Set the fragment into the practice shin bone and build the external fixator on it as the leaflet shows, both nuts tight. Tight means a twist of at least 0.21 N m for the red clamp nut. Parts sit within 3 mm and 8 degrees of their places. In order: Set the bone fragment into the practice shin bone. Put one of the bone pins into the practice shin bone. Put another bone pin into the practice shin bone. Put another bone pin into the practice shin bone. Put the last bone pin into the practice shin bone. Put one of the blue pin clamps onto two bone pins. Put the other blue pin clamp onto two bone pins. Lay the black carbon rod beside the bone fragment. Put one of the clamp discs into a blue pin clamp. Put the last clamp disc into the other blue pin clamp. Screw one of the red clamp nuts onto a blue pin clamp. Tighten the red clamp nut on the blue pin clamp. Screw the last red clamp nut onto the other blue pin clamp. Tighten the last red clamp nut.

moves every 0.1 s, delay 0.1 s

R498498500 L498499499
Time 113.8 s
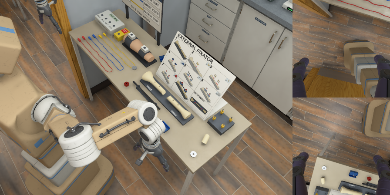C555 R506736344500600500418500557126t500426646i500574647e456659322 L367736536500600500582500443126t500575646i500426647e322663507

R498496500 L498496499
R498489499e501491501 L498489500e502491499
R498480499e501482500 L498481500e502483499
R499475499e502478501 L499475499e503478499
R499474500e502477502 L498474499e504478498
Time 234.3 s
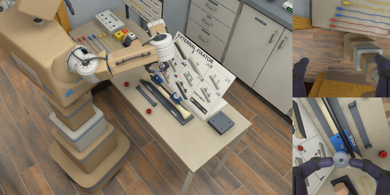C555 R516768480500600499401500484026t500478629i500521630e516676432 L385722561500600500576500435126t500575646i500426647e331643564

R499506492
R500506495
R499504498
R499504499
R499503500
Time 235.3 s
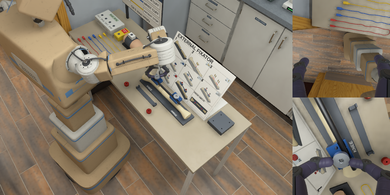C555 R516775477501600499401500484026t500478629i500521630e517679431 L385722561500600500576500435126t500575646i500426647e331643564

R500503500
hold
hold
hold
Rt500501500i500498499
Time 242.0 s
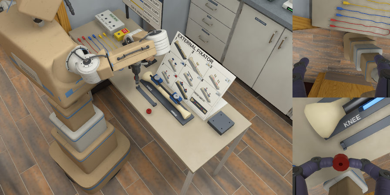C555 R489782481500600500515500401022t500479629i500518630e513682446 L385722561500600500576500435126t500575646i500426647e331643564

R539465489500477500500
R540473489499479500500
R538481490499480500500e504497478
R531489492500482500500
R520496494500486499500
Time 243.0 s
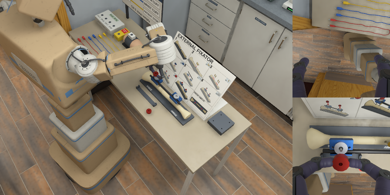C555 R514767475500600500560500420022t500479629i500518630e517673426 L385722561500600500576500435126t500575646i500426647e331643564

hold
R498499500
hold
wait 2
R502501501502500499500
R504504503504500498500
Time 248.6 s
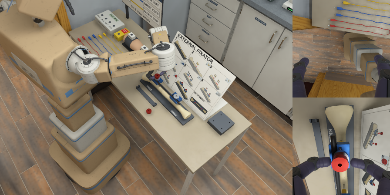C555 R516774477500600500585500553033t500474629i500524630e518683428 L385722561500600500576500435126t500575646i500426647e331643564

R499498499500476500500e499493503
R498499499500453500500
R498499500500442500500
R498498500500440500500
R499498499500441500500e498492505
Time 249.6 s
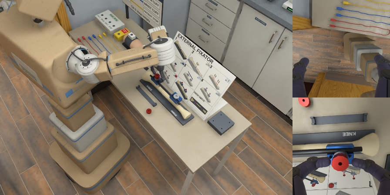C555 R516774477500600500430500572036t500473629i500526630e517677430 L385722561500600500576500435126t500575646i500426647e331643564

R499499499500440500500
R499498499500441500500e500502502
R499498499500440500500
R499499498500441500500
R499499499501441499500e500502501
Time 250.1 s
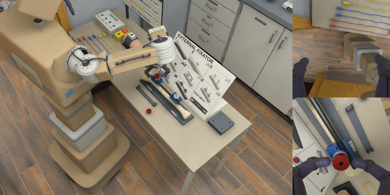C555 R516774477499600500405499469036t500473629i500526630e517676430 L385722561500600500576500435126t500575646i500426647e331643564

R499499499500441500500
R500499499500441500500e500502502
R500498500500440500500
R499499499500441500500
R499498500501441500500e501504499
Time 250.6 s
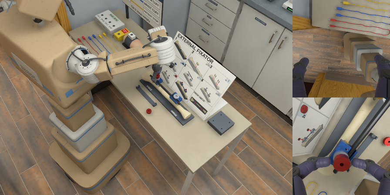C555 R516774477500600499484499401036t500473629i500526630e517676430 L385722561500600500576500435126t500575646i500426647e331643564

R499498499501439500500
R500499499500440500500
R500499500500441500500e499499504
R499498500500441500500
R499499499500441500500
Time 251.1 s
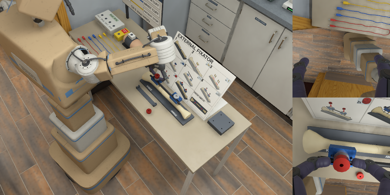C555 R517774477500600500575500434036t500473629i500526630e517677430 L385722561500600500576500435126t500575646i500426647e331643564

R499499499500445500500
R499498499501466500500
R499498499
R499499499500498500500
hold
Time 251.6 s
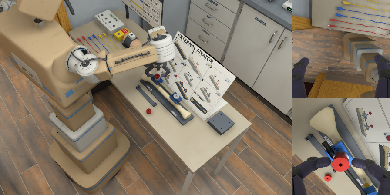C555 R517774477500600500600500503036t500473629i500526630e516675430 L385722561500600500576500435126t500575646i500426647e331643564

hold
R499498499500499500500
R498498498500498500500t500506500i500495500
hold
hold
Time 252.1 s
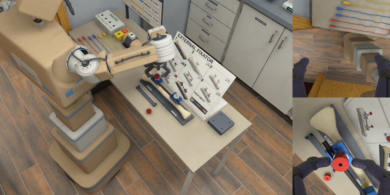C555 R516774477500600500600500505034t500474629i500525630e516675430 L385722561500600500576500435126t500575646i500426647e331643564

Ri500495500
Rt500499500i500496499
Rt500505497i500488494
Rt500511494i500481489
Rt500513493i500480488
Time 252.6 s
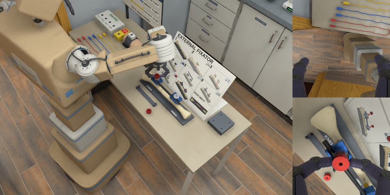C555 R516774476500600500600500505024t500478629i500519629e516675430 L385722561500600500576500435126t500575646i500426647e331643564

R499498499500504500500t500515493i500480489
R499498499500524500500i500480490
R499498499500547499500
R499498499500557499500
R499498499500559500500
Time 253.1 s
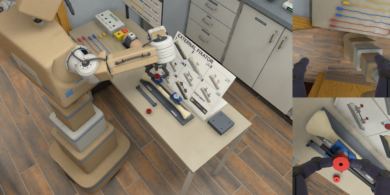C555 R516774476500600500595500470022t500480629i500519630e517676430 L385722561500600500576500435126t500575646i500426647e331643564

R499498500500560500500
R499499500500560500500i500478488
R499499500500561500500e501505500
R499498499500559500500
R499498499500560499500
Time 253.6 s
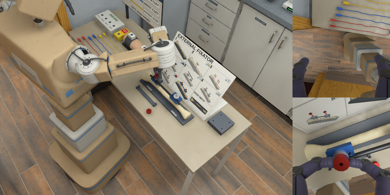C555 R516774476500600500516500401022t500480629i500519630e518680428 L385722561500600500576500435126t500575646i500426647e331643564

R498499500500561500500
R498498500500560500500e500501502
R499498499499560500500e499496505
R499499499499560500500
R499499500500559500500e500502502
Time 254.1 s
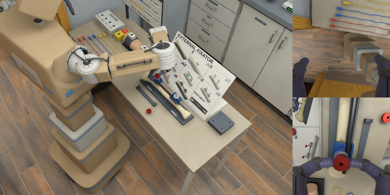C555 R516774476500600500418500443022t500480629i500519630e518682428 L385722561500600500576500435126t500575646i500426647e331643564

R498498500500560500500e500499501
R498498500500559500500
R499499500500560500500e500501502
R500499500500560500500e499497504
R499498499500560500500
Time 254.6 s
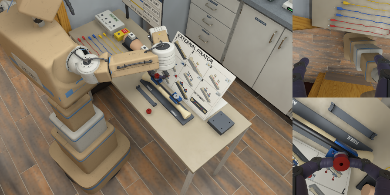C555 R516774477500600500412500548022t500480629i500519630e518682428 L385721561500600500576500435126t500575646i500426647e331643564

R499498499500559500500e500502501
R499499499500560500500e500497501
R499499500500559500500
R499498499500559500500
R500498499500560500500e500499501
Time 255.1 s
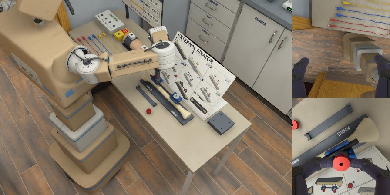C555 R516774477500600500504500600022t500480629i500519630e518682428 L385722561500600500576500435126t500575646i500426647e331643564

R500499499500561500500
R499499499500555500500
R499498499500535500500
R499498499
R499499499500502499500
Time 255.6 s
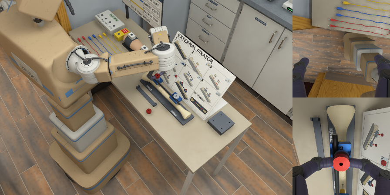C555 R517774477500600500584500554022t500480629i500519630e518684428 L385722561500600500576500435126t500575646i500426647e331643564

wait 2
Rt500510495i500483491
Rt500503499i500493498
Rt500499500i500501500
Rt500497500i500503500
Rt500496501i500504500
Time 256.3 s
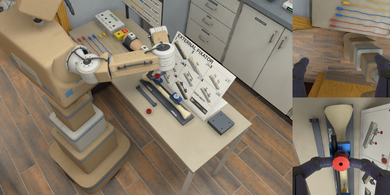C555 R517774477501600500585500552024t500479630i500520631e518684428 L385722561500600500576500435126t500575646i500426647e331643564

Rt500497500
Ri500503500
hold
hold
hold
R499498499500496500500t500498500i500502500e500496501
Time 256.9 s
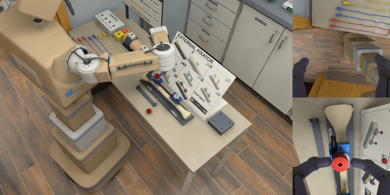C555 R517774477500600500585500552033t500475630i500525631e518684428 L385722561500600500576500435126t500575646i500426647e331643564

R499498499500476500500e499494503
R498498500500453500500
R498499500500443500500
R499499499500440500500e498493505
R500498499500441500500
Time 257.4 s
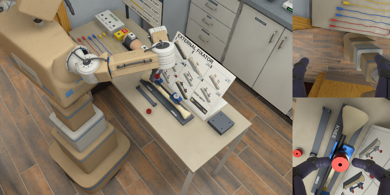C555 R516774477500600500543500590037t500473630i500527631e518682428 L385722561500600500576500435126t500575646i500426647e331643564

R499498499500440500500
R499499499500441500500
R499499499500440500500e498492505
R499498499500440500500
R499498499500440500500e499498503
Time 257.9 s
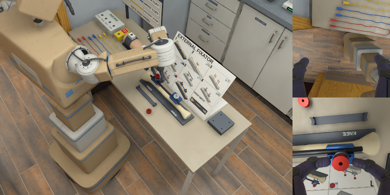C555 R517774477500600500430500572037t500473630i500527631e517677429 L385721561500600500576500435126t500575646i500426647e331643564

R499499499500441500500
R499499499500440500500
R499498500500441500500e500502503
R499498499500442499500
R499499499500440499500e500502502
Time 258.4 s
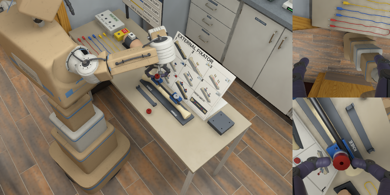C555 R516774477499600500405499470037t500473630i500527631e517677430 L385722561500600500576500435126t500575646i500426647e331643564

R499499500500440500500
R499499499500441500500
R500498499500441500500e500501502
R499498499500441500500
R499499499500440500500
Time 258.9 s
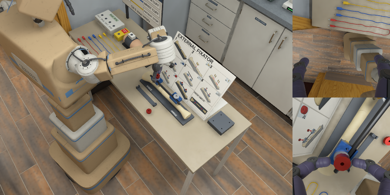C555 R517774477500600500473500404037t500473630i500527631e517677430 L385722561500600500576500435126t500575646i500426647e331643564

R499499500501441500500e500502501
R499499499500441500500
R500499499500440500500e501504500
R499498499500441500500
R499499499500441500500
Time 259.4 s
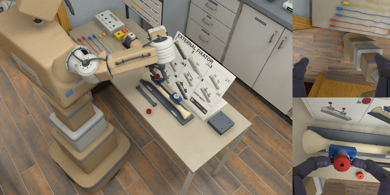C555 R517774477500600500581500441037t500473630i500527631e517677430 L385722561500600500576500435126t500575646i500426647e331643564

R499498500500444500500
R499498500500464500500
hold
R499499499
hold
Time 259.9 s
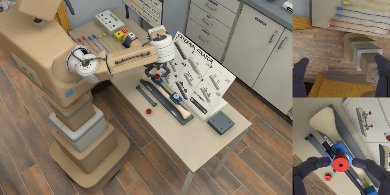C555 R517774477500600500600500503037t500473630i500527631e517675431 L385722561500600500576500435126t500575646i500426647e331643564

R499499499501500500500
R499498498501499500500
R499498497500498500500t500506501i500495500
R499498497500498500500
Rt500505500i500495500
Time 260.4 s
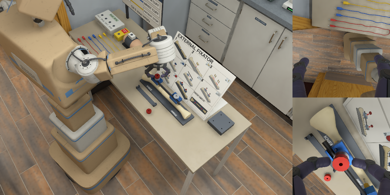C555 R516774476500600500600500504032t500476630i500525631e517675430 L385722561500600500576500435126t500575646i500426647e331643564

Ri500495500
Rt500497500i500499500
Rt500502498i500492496
Rt500509495i500484492
Rt500514492i500479487
